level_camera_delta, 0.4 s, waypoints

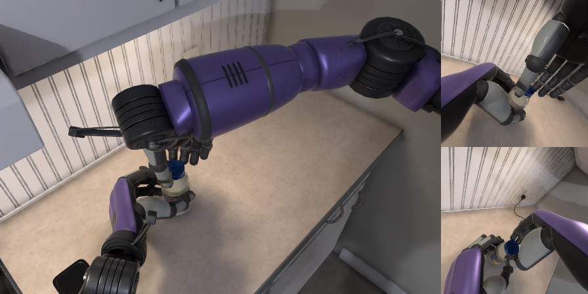R -116 682 589, 1 100 0, 20 0 98, 55, tips 25 40 218, 37 122 219, 7 120 219, -22 115 213, -48 119 191. L -119 761 588, 60 44 66, 74 0 -67, 68, tips 26 -32 218, 37 -124 219, 7 -126 219, -22 -121 213, -48 -124 191. Camera 851, 1 72 69, 100 -1 0

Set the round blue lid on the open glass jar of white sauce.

R502501500500458501514t501493500i500507500m500510500r500515500l500514500 L500500500500500500486t501468494i499518496m500511497r500504499l500500500
